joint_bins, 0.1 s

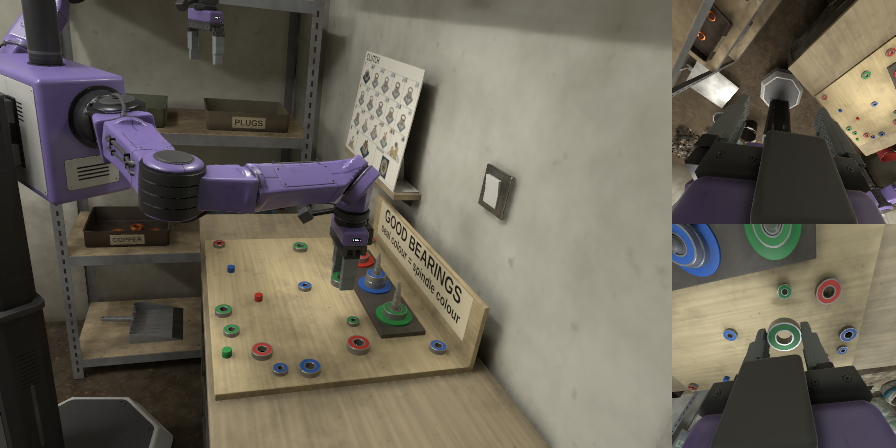R joints 98 112 79 98 -60 -105 55, 305 -632 986, 0 1 -100, -59 -81 0, 46. L joints 150 7 48 69 12 -115 79, 492 50 1317, 0 0 -100, 0 -100 0, 94. Torso joints 819. Base. Camera -412 -1122 1481, 74 54 -40, 62 -78 11

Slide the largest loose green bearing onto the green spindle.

129 113 127 106 131 128 121 95 128 128 128 128 128 128 128 255 128 128 128 128
